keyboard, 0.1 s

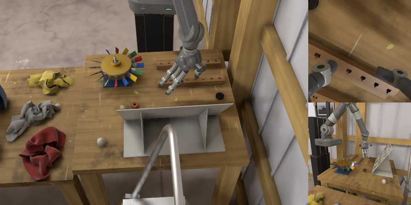R 125 1140 1067, 0 100 0, -86 0 -51, 63, tips 0 -51 175, 30 125 157, 0 35 162, -30 123 159. Base. Camera 1217, -2 77 63, 100 3 0

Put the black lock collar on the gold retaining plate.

> d25 f5 s7 e2 x12 thumb 0 3 -5
